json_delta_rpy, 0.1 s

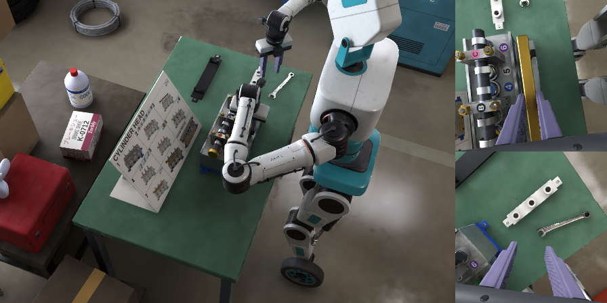R 354 -181 972, 0 0 -100, -73 -68 0, 50. L 345 85 953, 1 -25 -97, -100 0 -1, 19. Base. Camera 78 1233 2517, 16 -54 -83, -94 -34 4

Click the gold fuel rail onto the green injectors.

{"left": {"position": {"x": 0.0, "y": 0.0, "z": 8.0}, "grip": 0.00}}
